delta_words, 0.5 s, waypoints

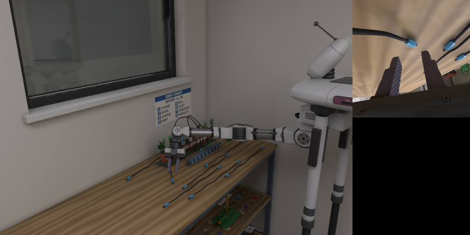R -40 741 1471, -13 78 -61, 98 1 -20, 32. Base. Camera 1660, -1 28 96, 100 3 0

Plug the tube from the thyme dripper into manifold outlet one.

R left 4 down 37 near 23 tipaway 10 ccw 10 tipright 1 B500500500
